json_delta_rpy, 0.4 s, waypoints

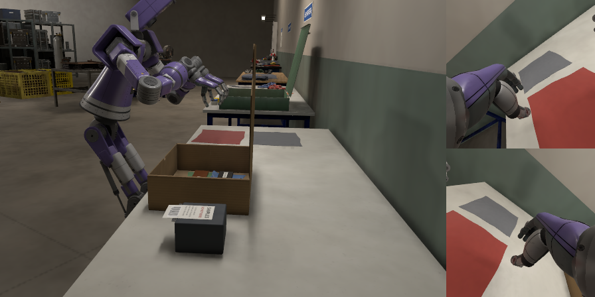R 474 -116 994, 18 0 -98, 98 0 18, 46, tips 15 16 124, 21 77 125, 4 78 125, -12 78 122. L 474 114 993, 17 0 -99, -99 0 -17, 47, tips 15 -16 124, 21 -78 125, 4 -78 125, -12 -78 121. Base. Camera 694 -1948 1251, -9 96 -25, 100 10 1

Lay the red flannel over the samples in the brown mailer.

{"right": {"position": {"x": 0.8, "y": -0.5, "z": -0.5}, "thumb": {"thumb_x": 0.1, "thumb_y": -0.3, "thumb_z": 0.0}, "index": {"index_x": 0.0, "index_y": 0.2, "index_z": -0.4}, "middle": {"middle_x": 0.0, "middle_y": 0.4, "middle_z": -0.2}, "ring": {"ring_x": 0.0, "ring_y": 0.4, "ring_z": 0.0}}, "left": {"position": {"x": 0.8, "y": -0.5, "z": -0.4}, "thumb": {"thumb_x": 0.2, "thumb_y": 0.0, "thumb_z": 0.0}, "index": {"index_x": 0.0, "index_y": -0.2, "index_z": 0.0}, "middle": {"middle_x": 0.0, "middle_y": 0.8, "middle_z": 0.0}, "ring": {"ring_x": 0.0, "ring_y": 0.2, "ring_z": 0.0}}, "base": {"forward": 0.3, "left": 15.8, "turn_left": -0.2}}
